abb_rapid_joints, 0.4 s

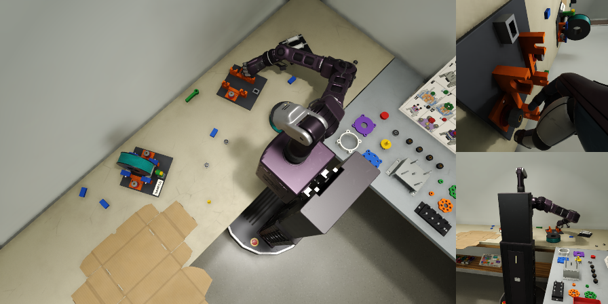R joints 22 65 -38 89 116 -39 -124, 505 -293 49, 70 4 -71, -6 100 0, 19, tips 12 17 105, 13 61 105, 6 36 62, -9 34 55, -18 33 50. Torso joints 693. Base. Camera -4 305 1305, 21 -20 -96, -70 -71 -1
MoveAbsJ [21.9,64.9,-37.9,89.4,116.2,-38.7,-123.8], vmax, fine, tool0;
g_MoveTo 18.7;
Set_thumb [12.4,17.4,105.0];
Set_index [12.9,60.9,105.0];
Set_middle [5.7,36.4,62.1];
Set_ring [-8.6,33.8,55.3];
Set_little [-17.9,33.0,50.0];
Set_torso [692.8];
Set_base [0.0,0.0,0.0];

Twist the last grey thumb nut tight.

MoveAbsJ [22.6,64.1,-40.2,87.5,118.1,-37.6,-126.8], vmax, fine, tool0;
Set_thumb [12.3,17.4,105.0];
Set_index [12.1,61.5,105.8];
Set_middle [5.7,36.4,62.2];
Set_little [-17.7,33.0,49.4];
Set_base [0.1,0.0,0.0];
